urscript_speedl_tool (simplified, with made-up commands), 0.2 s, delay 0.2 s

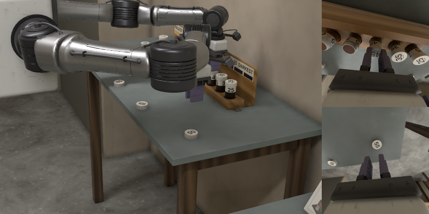R 103 570 1356, 0 100 0, 39 0 -92, 20. L 191 603 1702, 0 100 0, 39 0 -92, 20. Base. Camera 1518, 0 41 91, 100 -1 0

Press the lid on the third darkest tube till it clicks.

right: speedl(in_tool([0.000, 0.000, 0.000, 0.00, 0.00, 0.00]), a=5)
right: rq_move(201)
left: speedl(in_tool([0.000, 0.000, 0.000, 0.00, 0.00, 0.00]), a=5)
left: rq_move(200)
set_base([0.000, 0.000, 0.00])
